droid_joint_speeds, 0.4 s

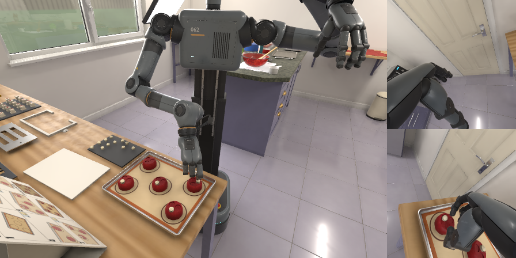R joints 28 26 -55 98 10 -66 51, 557 -4 58, 0 1 -100, 96 26 0, 13, tips 17 26 107, 26 67 109, 6 44 75, -13 40 66. L joints 1 80 33 137 77 -99 53, 440 358 445, 0 -2 -100, -97 -24 0, 96, tips 17 13 122, 29 -106 123, 6 -107 125, -18 -107 121. Torso joints 802. Base. Camera 1081 56 572, -84 -11 -53, -14 99 2

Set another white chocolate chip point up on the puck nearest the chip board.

[-0.28, 0.33, 0.12, 0.41, 0.01, 0.00, -0.05, 0.85, 0.000, 0.000, 0.000, 0.000, 0.000, 0.000, 0.000, 0.000, 0.000, 0.000, 0.000, 0.000, 0.00, 0.00, 0.00, 0.00, 0.00, 0.00, 0.00, 0.00, 0.000, 0.000, 0.000, 0.000, 0.000, 0.000, 0.000, 0.000, 0.000, 0.000, 0.000, 0.000, 0.000, 0.000, 0.000, 0.000]
